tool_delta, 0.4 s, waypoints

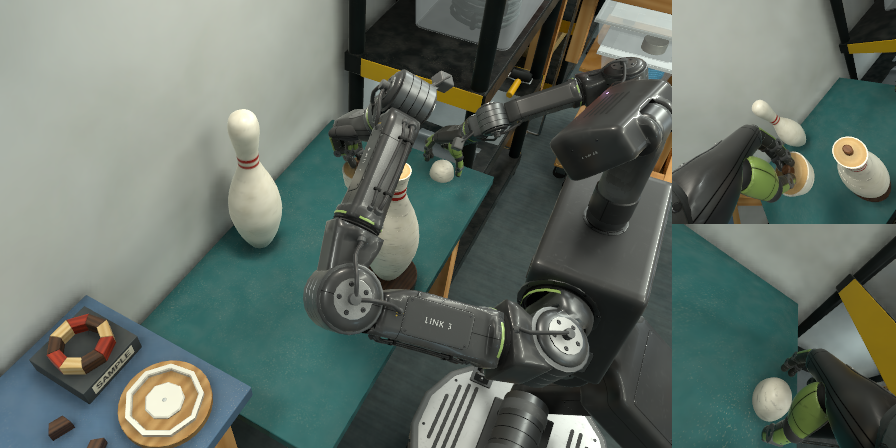R 271 1091 1210, 1 100 0, -71 1 71, 80, tips 15 -1 124, 24 94 125, 7 94 125, -10 40 66, -22 39 59. L 37 719 803, 0 100 -1, 67 0 -74, 7, tips 16 -35 124, 24 -56 126, 7 -58 125, -10 -43 56, -22 -42 51. Base. Camera 1128, -1 74 68, 100 1 0

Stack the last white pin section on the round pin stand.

R500501505t500500500i500500500m500500500r500500500l500500500 L550500498500501510493t502486496i498507497m500505498r500500500l501500500 B500500500
